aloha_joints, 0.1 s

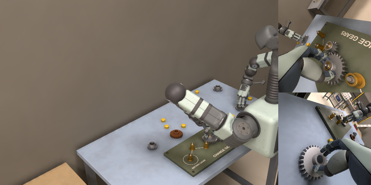R joints 127 58 26 94 42 -52 -154, 409 -330 34, 0 0 -100, -24 97 0, 35, tips 13 15 104, 20 63 105, 5 63 105, -8 34 55. L joints 128 27 31 130 3 -8 -93, 337 53 47, 0 0 -100, 7 100 0, 28, tips 13 -19 105, 20 -59 105, 6 -59 106, -8 -36 47. Torso joints 729. Base. Camera -586 1197 1209, 68 -52 -52, -63 -77 -6
[2.236, 0.474, 0.536, 2.271, 0.052, -0.136, -1.631, 0.34, 0.013, -0.019, 0.105, 0.020, -0.059, 0.105, 0.006, -0.059, 0.106, -0.008, -0.036, 0.047, 2.220, 1.004, 0.459, 1.639, 0.726, -0.901, -2.682, 0.44, 0.013, 0.015, 0.104, 0.020, 0.063, 0.105, 0.005, 0.063, 0.105, -0.008, 0.034, 0.055, 0.729, 0.000, 0.000, 0.000]

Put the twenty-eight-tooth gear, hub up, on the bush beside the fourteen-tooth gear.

[2.256, 0.477, 0.540, 2.278, 0.057, -0.148, -1.618, 0.35, 0.013, -0.018, 0.105, 0.020, -0.059, 0.105, 0.006, -0.059, 0.106, -0.008, -0.036, 0.047, 2.199, 1.004, 0.460, 1.636, 0.709, -0.892, -2.682, 0.34, 0.013, 0.019, 0.104, 0.020, 0.059, 0.105, 0.005, 0.058, 0.105, -0.008, 0.034, 0.055, 0.729, 0.000, 0.000, 0.000]
